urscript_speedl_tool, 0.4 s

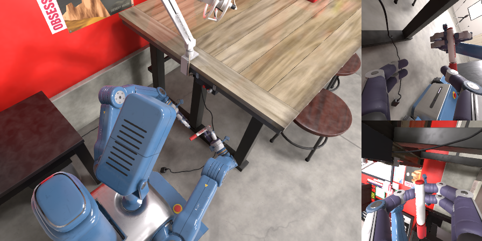R 174 1086 737, -55 -37 75, -5 91 41, 11, tips 0 -17 131, 12 11 130, -12 10 130. L 72 1126 783, 71 56 -43, 10 -68 -72, 67, tips 0 48 145, 12 -35 146, -12 -37 146. Camera 1491, 3 81 58, 100 -3 0

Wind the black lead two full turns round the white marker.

speedl(in_tool([0.000, 0.000, 0.000, 0.00, 0.00, 0.00]), a=5) # right
rq_move(255) # right
set_thumb([0.000, 0.000, 0.000]) # right
set_index([0.000, 0.000, 0.000]) # right
set_middle([0.000, 0.000, 0.000]) # right
speedl(in_tool([-0.029, -0.134, 0.102, 0.16, 0.47, 0.42]), a=5) # left
rq_move(156) # left
set_thumb([0.000, -0.022, 0.000]) # left
set_index([0.000, -0.007, 0.003]) # left
set_middle([0.000, 0.001, 0.000]) # left
